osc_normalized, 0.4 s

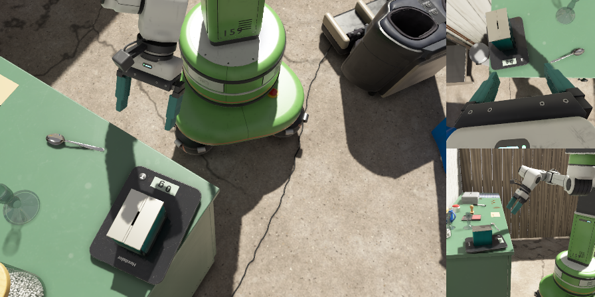R 503 -317 186, 46 -33 -82, -58 -81 0, 94. Camera 927 -261 917, -40 9 -91, 22 98 0

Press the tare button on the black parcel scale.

done
